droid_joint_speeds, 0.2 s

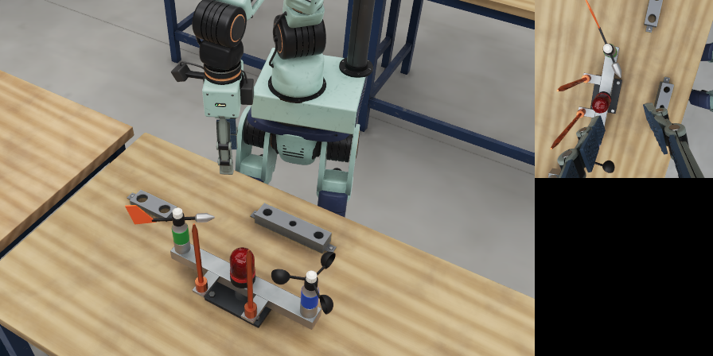R joints -30 15 -42 92 11 77 65, 483 -37 364, 0 1 -100, -98 -18 0, 60. Torso joints 428. Base. Camera 1316 259 1173, -68 -18 -71, -25 97 0

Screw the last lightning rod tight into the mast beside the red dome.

done
